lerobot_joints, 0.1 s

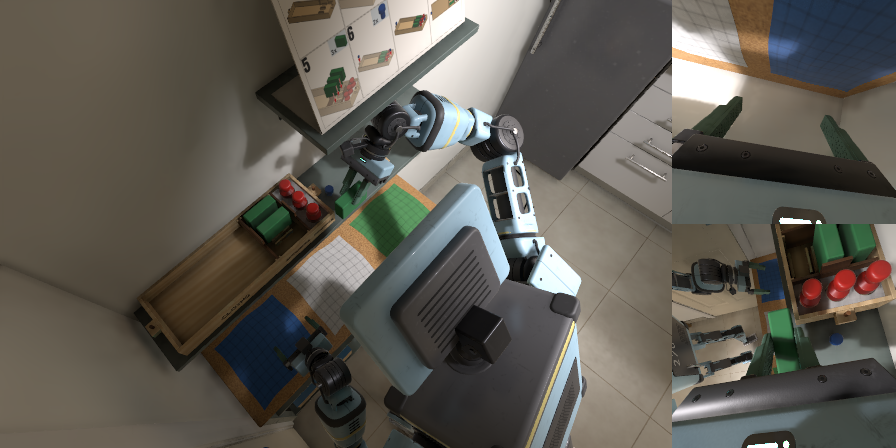R joints 151 50 -88 93 -51 83 -27, 506 -183 1184, 12 56 -82, 98 -21 0, 29. L joints 39 16 -27 135 0 -83 23, 501 140 856, 80 -17 -57, 20 98 -1, 110. Torso joints 368. Base. Camera 253 212 1978, 27 -35 -90, -84 -54 -4
{"right_j1.pos": 150.8, "right_j2.pos": 49.6, "right_j3.pos": -88.4, "right_j4.pos": 92.6, "right_j5.pos": -50.9, "right_j6.pos": 82.8, "right_j7.pos": -27.4, "right_grip.pos": 27, "left_j1.pos": 39.2, "left_j2.pos": 16.1, "left_j3.pos": -26.6, "left_j4.pos": 135.1, "left_j5.pos": 0.2, "left_j6.pos": -83.4, "left_j7.pos": 23.0, "left_grip.pos": 100, "t1.pos": 367.5, "forward.pos": 0.0, "left.pos": 0.0, "turn_left.pos": 0.0}

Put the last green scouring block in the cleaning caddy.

{"right_j1.pos": 151.2, "right_j2.pos": 42.8, "right_j3.pos": -90.1, "right_j4.pos": 90.8, "right_j5.pos": -51.3, "right_j6.pos": 78.3, "right_j7.pos": -24.3, "right_grip.pos": 24, "left_j1.pos": 39.0, "left_j2.pos": 16.2, "left_j3.pos": -26.5, "left_j4.pos": 135.1, "left_j5.pos": 0.3, "left_j6.pos": -83.2, "left_j7.pos": 23.0, "left_grip.pos": 100, "t1.pos": 368.2, "forward.pos": -0.1, "left.pos": -0.1, "turn_left.pos": 0.0}
